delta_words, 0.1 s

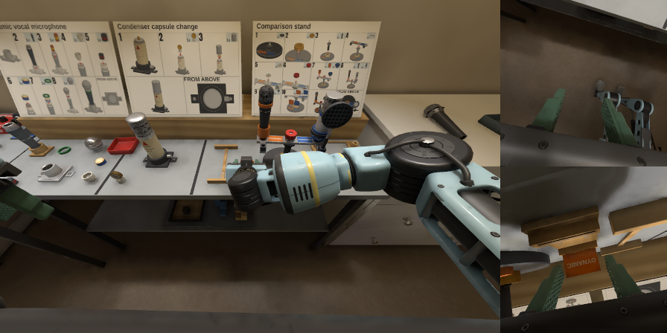R -12 420 385, -2 50 86, -100 -2 -1, 59. L -370 251 123, -1 100 0, 100 0 3, 52. Base. Head 1 49. Camera 462, 0 75 66, 100 0 0

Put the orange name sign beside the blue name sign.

R right 0 close 40 L right 0 B500500500 E501500
